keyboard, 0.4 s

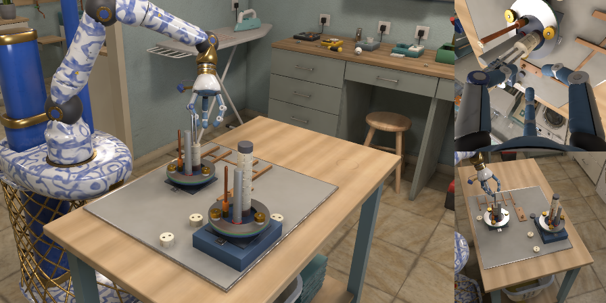R -59 524 1249, 0 86 -50, 80 30 52, 46, tips 0 -32 147, 26 14 146, -27 15 146. Base. Camera 1538, 1 45 90, 100 -1 0

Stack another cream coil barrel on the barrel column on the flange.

> d27 f17 s62 i10 q13 j6 thumb 0 1 0
